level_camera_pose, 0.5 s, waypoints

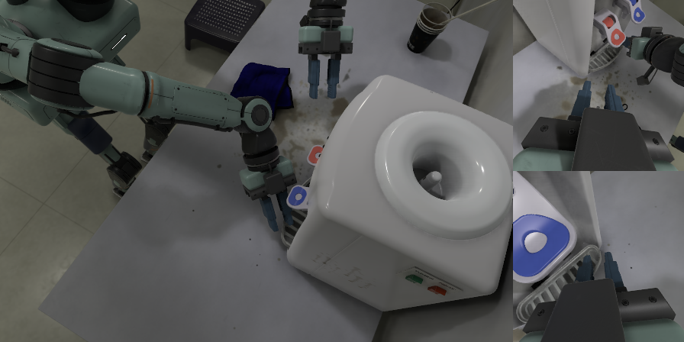R 97 731 213, 31 64 -70, -91 0 -41, 22. L 174 619 449, 6 68 -73, -100 0 -8, 26. Camera 794, 6 91 40, 100 -7 0
R524683303531564430409500459022 L544655362506568427400500492026

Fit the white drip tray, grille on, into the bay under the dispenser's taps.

R523681305531564430409500459062
